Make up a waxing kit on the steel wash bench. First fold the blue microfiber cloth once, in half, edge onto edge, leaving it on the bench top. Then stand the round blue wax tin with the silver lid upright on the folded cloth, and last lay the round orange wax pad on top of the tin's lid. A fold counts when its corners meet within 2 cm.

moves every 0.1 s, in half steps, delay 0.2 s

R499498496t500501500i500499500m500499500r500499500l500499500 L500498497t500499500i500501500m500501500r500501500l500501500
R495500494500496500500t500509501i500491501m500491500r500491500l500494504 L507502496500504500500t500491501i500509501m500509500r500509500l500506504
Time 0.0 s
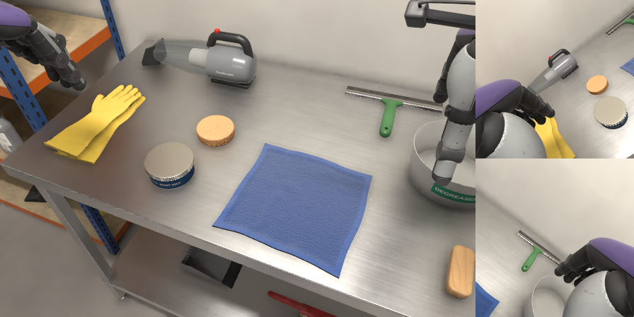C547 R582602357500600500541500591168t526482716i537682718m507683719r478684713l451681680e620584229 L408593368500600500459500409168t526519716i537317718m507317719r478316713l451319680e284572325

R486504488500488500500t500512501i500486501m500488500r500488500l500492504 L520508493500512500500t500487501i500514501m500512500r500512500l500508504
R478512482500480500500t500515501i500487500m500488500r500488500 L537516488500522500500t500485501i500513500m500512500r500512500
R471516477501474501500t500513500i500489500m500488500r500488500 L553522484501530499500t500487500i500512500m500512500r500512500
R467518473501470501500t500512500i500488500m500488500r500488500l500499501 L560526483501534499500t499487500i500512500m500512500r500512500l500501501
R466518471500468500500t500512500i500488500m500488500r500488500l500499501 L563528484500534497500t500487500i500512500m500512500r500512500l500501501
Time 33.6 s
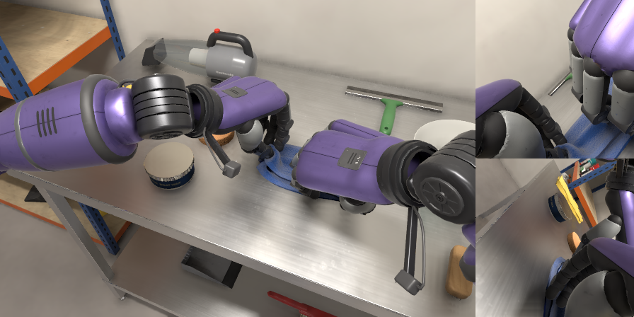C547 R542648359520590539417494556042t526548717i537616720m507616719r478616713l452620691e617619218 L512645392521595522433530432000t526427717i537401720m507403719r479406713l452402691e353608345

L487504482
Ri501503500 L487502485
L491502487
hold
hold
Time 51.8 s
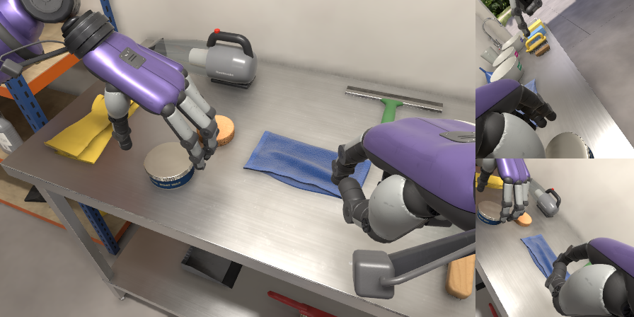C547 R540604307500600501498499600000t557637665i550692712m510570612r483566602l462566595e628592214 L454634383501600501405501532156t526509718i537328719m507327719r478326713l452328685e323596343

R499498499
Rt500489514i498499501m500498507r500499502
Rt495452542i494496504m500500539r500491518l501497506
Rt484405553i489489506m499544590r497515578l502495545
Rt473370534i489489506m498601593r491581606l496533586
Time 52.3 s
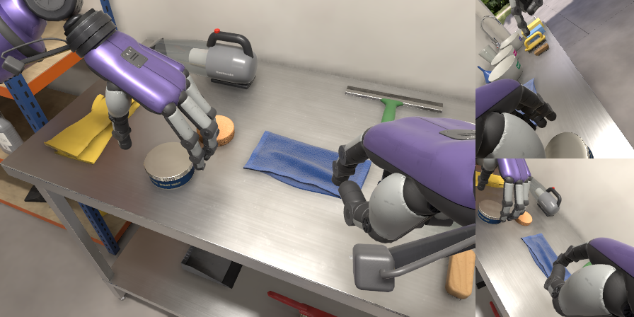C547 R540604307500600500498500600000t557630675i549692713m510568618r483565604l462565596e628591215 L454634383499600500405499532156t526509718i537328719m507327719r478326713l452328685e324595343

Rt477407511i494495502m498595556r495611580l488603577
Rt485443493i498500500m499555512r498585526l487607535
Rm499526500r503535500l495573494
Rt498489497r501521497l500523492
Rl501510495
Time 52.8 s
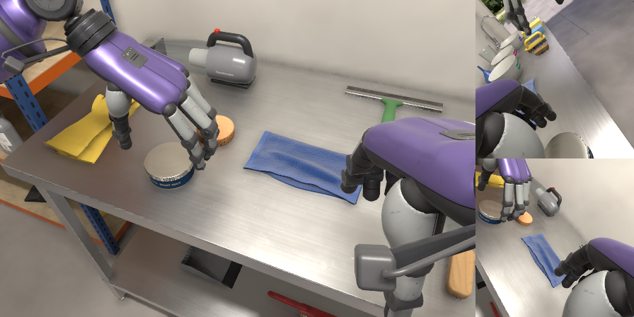C547 R540604307500600500498500600162t527488718i537682718m507670720r478667715l450663688e628591214 L454634383499600500405499532156t526509718i537328719m507327719r478326713l452328685e324595343

Rl500505497
hold
Rl500502499
L500508497t500492500i500508500m500509500r500507500l500508503
L501528501t500489500i500512500m500513500r500511500l500511505
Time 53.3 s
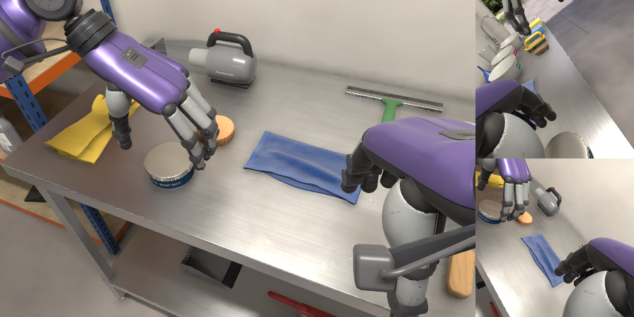C547 R540604307500600500498500600168t526481716i537682718m507683720r478684713l451681680e628591214 L454634383499600500405499532156t526509718i537328719m507327719r478326713l452328685e324595343

L503544503t500490500i500511500m500513501r500511500l500512505
L501548501t500490500i500511500m500512501r500511500l499513502
L500544500t500490500i500512500m500512500r500511500
L499538499t500490500i500512500m500512500r500511500l500510499
L499524499t500491500i500512500m500512500r500511500l500509499
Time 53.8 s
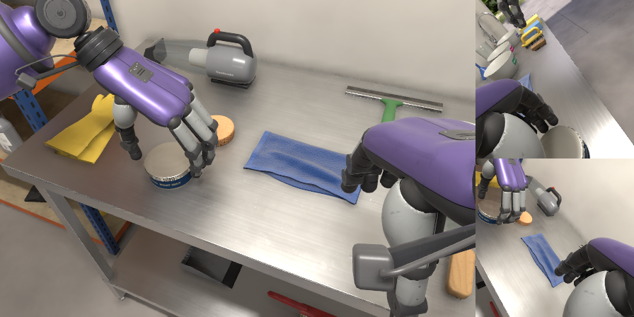C547 R540604307500600500498500600168t526481716i537682718m507683720r478684713l451681680e628591215 L455645384499600500405499532119t526492718i537347720m507347720r478344713l452352692e324601342

L499510499t500491500i500512500m500512500r500512500l500511500
Lt500491500i500512500m500500499r500512500l499505500
Lt500499500i500497500r500512500l500505500
Lt500496500i500501500m500502500r500505500l500497500
Lt501487499i500507499m500507500l500497500
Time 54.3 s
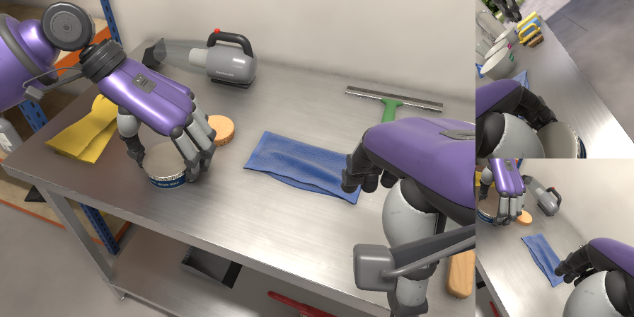C547 R540604307500600500498500600168t526481716i537682718m507683720r478684713l451681680e628591215 L454648384499600500405499532099t526483718i537360720m507356719r478363713l452364691e324602341

Lt501479498i499513499m500509499
hold
L500488497t500478498i499515498m501511498r500503500l500503500
L500472497i500516498
L500450497e525478513
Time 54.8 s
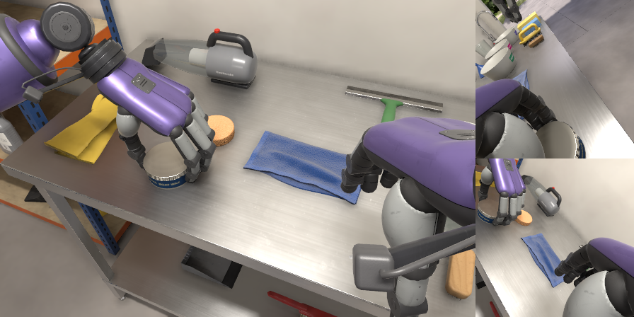C547 R540604307500600500498500600168t526481716i537682718m507683720r478684713l451681680e628591215 L454648384500600500405500532094t527479718i537360720m506359719r478364713l452361691e324602341

L500436497l500501500
L499436499
L500450497
L500470497
hold
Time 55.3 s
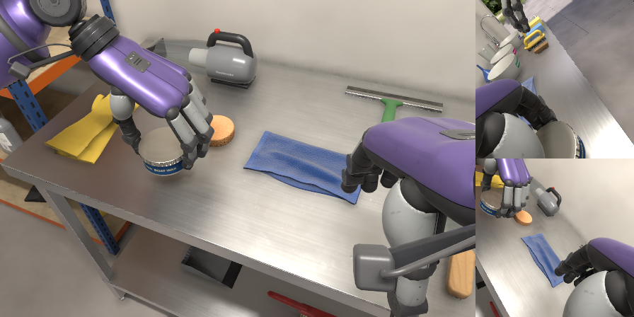C547 R540604307500600500498500600168t526481716i537682718m507683720r478684713l451681680e628591215 L455635384500600500405499532094t526479717i537360719m507359719r478367713l452364691e325597343

L499494499
hold
hold
hold
hold
hold
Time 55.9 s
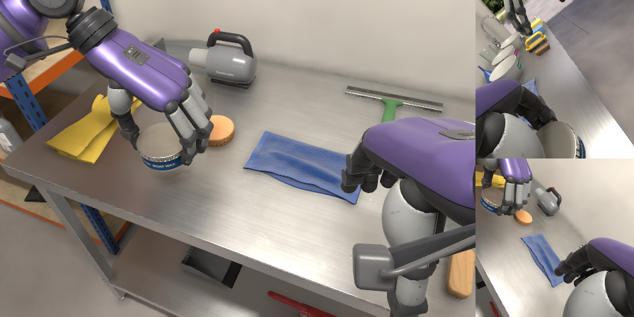C547 R540604307500600500498500600168t526481716i537682718m507683720r478684713l451681680e628591215 L455633384499600500405499532094t526479717i537360719m507359719r478367713l452364691e326595344

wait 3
L521496497
L548494497
L577494496t502478498
L595494495e604492520
L604494496e610490517
L605492494e611492513
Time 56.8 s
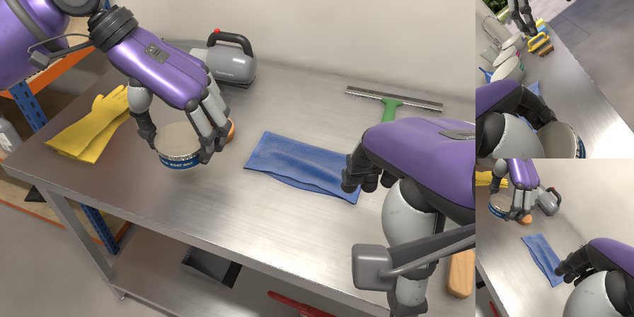C547 R540604307500600500498500600168t526481716i537682718m507683720r478684713l451681680e628591215 L467633384499600499405500532094t527479717i538360719m507359719r478367713l452364691e334595346

L605492494e609494507
L605492494e606492502
L604490496e608492497
L605492494e611492492
L605494494e613488488
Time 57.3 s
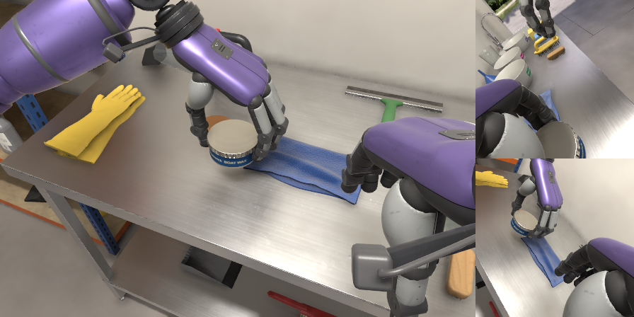C547 R540604307500600500498500600168t526481716i537682718m507683720r478684713l451681680e628591215 L495632384498600498405498532094t527479717i538360719m507359719r478367713l452364691e361591349

L605494494e613486482
L602498494e613488476
L597508494e606492472
L574528496e581504473
L547548495
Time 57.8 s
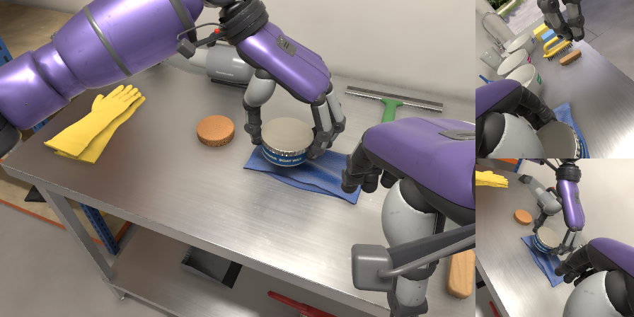C547 R540604307500600500498500600168t526481716i537682718m507683720r478684713l451681680e628591215 L523632383497600497406498533094t527479717i538360719m507359719r478367713l452364691e390586346

L523548498
L510538496
L502526496
L499518496
L497510497
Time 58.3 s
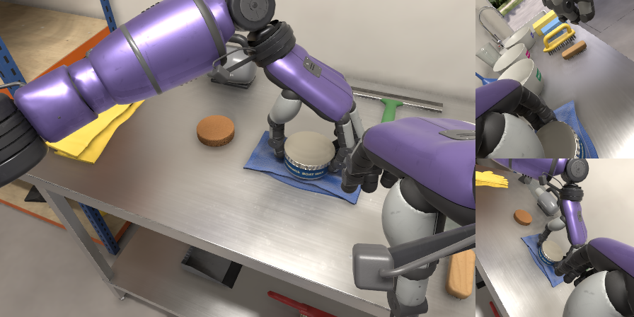C547 R540604307500600500498500600168t526481716i537682718m507683720r478684713l451681680e628591215 L533645383498600500405499532094t527479717i538360719m507359719r478367713l452364691e401590342

hold
hold
hold
L499498499
hold
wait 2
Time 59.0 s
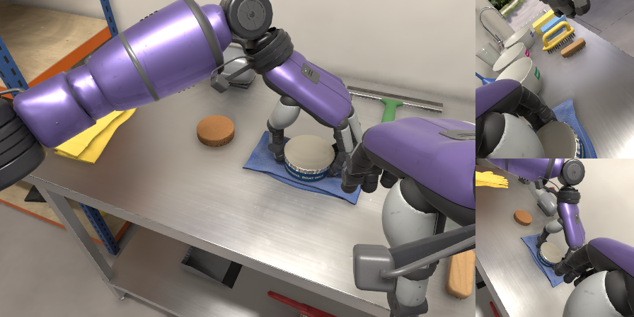C547 R540604307500600500498500600168t526481716i537682718m507683720r478684713l451681680e628591215 L533646383500600500405500532094t527479717i538360719m507359719r478367713l452364691e399591342

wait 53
Lt500477498i499515499r500501500l500501500
L497500497t500482499i499510499m500507499r500497500l500497501
L497502497t499500501i499494501m500492500r500483501l500486500
L499500499t499519501i499479501m500479501r500472501l500473497
L500494497t499524500i500474500m500479501r500473500l500473494
L500472497t500521499i500480499m500482499r500482498
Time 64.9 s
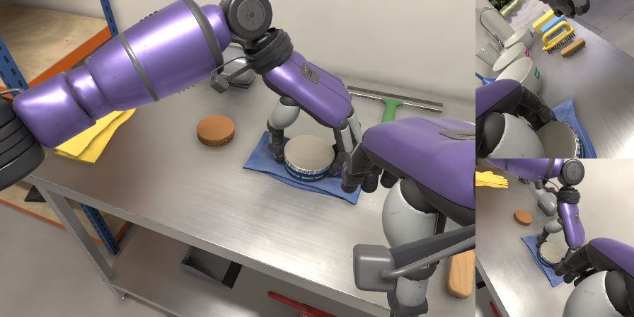C547 R540604307500600500498500600168t526481716i537682718m507683720r478684713l451681680e628591215 L533646383500600500405500532095t527480718i537359720m507357719r478361714l452358692e399591342

L499446496t500508499i500492499
L496420498m500496499l500499500
L489412502e529448493
L467428517l500499500e510454499
L439454531
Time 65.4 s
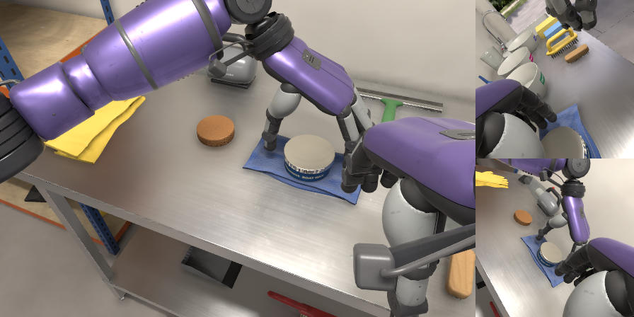C547 R540604307500600500498500600168t526481716i537682718m507683720r478684713l451681680e628591215 L533637383500600500405500532145t526504718i537332720m507332719r478332713l452331686e400587342

L418480544
L407496552
L405502553
L405500553e476496506
L404498551e477490504
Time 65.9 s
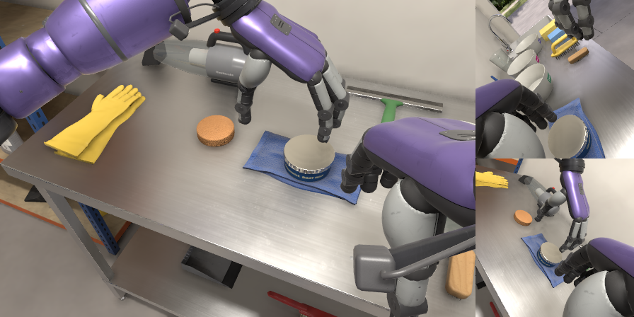C547 R540604307500600500498500600168t526481716i537682718m507683720r478684713l451681680e628591214 L517625392500600501405500532146t526504718i537332720m507332719r478332712l452332686e388582346

L404498551e484492503
L404502551e489494502
L410510549e492496500
L426530540
L445548528
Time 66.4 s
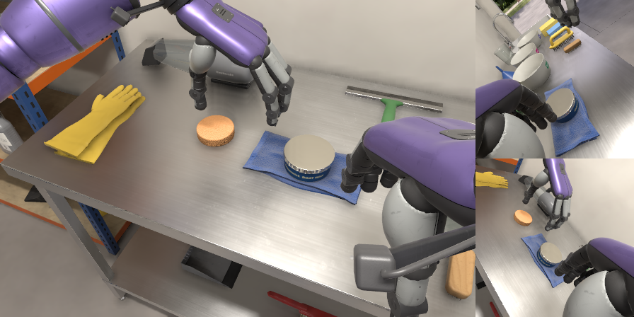C547 R540604307500600500498500600168t526481716i537682718m507683720r478684713l451681680e628591215 L492626406501600501405501532146t526504718i537332720m507332719r478332712l452332686e371583349

L467556517
L481546509
L493524501
hold
L499496496
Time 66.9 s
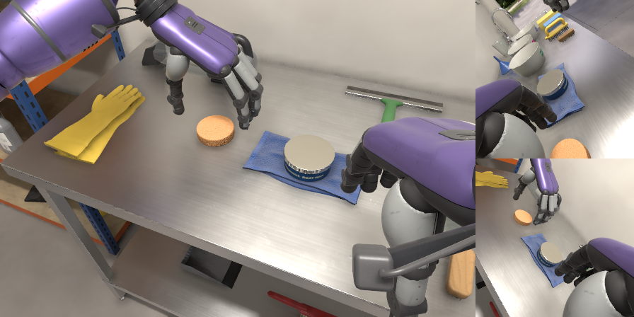C547 R540604307500600500498500600168t526481716i537682718m507683720r478684713l451681680e628591214 L479636414501600500405501532146t526504718i537332720m507332719r478332712l452332686e364588349

hold
hold
hold
hold
hold
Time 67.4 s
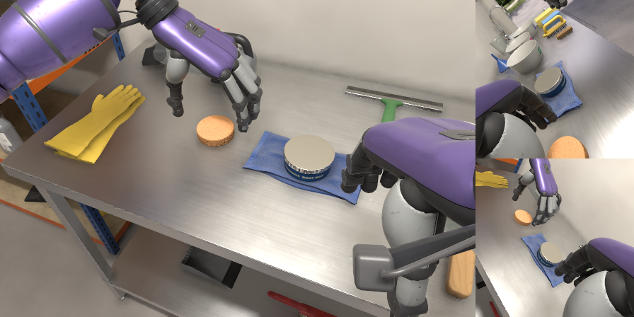C547 R540604307500600500498500600168t526481716i537682718m507683720r478684713l451681680e628591215 L478637414499600500405499532146t526504718i537332720m507332719r478332712l452332686e364588349

L501512499t500495500i500504500m500505500r500505500l500504502
L506528500t500488500i500512500m500512500r500513500l500511504
L506538500t500488500i500511500m500512500r500513500
L501538499t500488500i500511500m500512500r500513500l500508502
L497532497t500489500i500511500m500512500r500513500l500512501
L497524497t500489500i500511500m500512500r500512500l500514501
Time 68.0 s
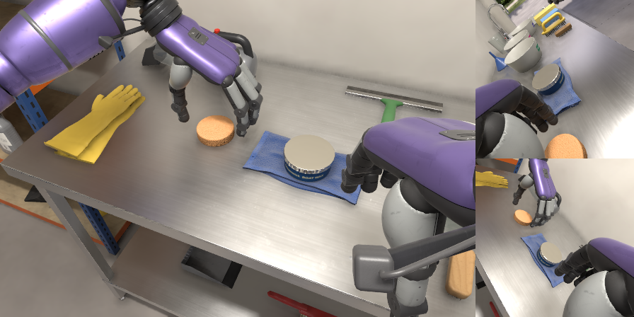C547 R540604307500600500498500600168t526481716i537682718m507683720r478684713l451681680e628591215 L479643415499600500405499532124t526493718i537343720m507343719r478343712l452342690e365591349

L499512499t500490500i500511500m500512500r500512500l500512500
Lt500490500i500512500m500512500r500512500l500511500
Lt500490500i500512500m500512500r500512500l500511500
Lt500490500i500512500m500512500r500505500l500504500
Lt500490500i500505500m500505500r500505500l500504500
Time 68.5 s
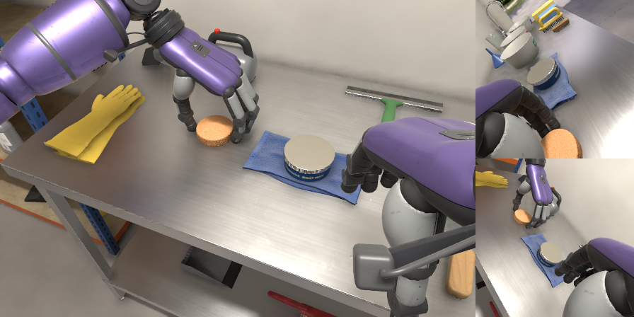C547 R540604307500600500498500600168t526481716i537682718m507683720r478684713l451681680e628591215 L479649415499600500405499532090t526477718i537361720m507362719r478364712l452361691e365594348

Lt500502500i500506500m500505500
Lt500498499i500503499m500502499r500506500l500506500
L497494497
L497480497r500503500
L500462497t500496500i500502500m500502500e538476501
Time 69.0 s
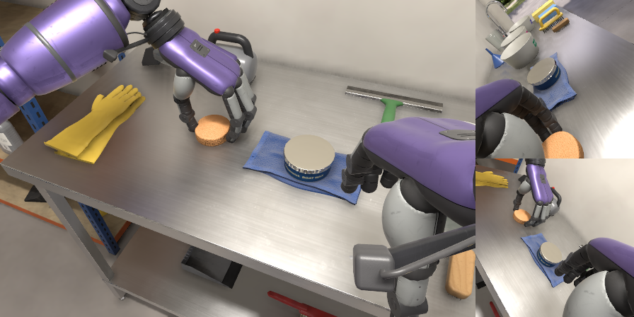C547 R540604307500600500498500600168t526481716i537682718m507683720r478684713l451681680e628591215 L479649415499600500405499532077t526474718i537371719m507371719r478374712l452371691e365594348

L500444497e540462502
L500436497
L500446497
L500464497t500496500
L497484497l500501500
